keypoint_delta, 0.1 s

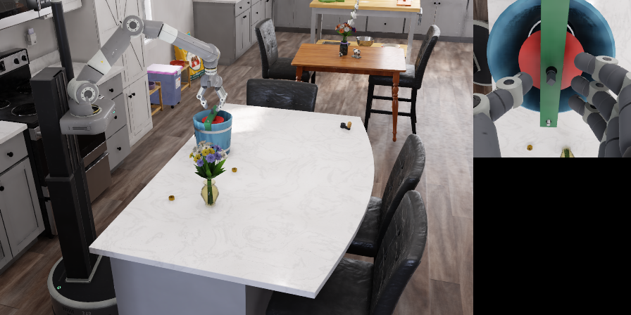R -140 966 2484, 1 100 1, 98 0 -18, 47, tips 0 -36 176, 30 34 178, 0 34 178, -30 34 178. Base. Camera 1234, -1 46 89, 100 1 0

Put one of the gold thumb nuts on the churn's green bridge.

R501481500494500501503501500t500500500i500500500m500500500r500500500 B500500500
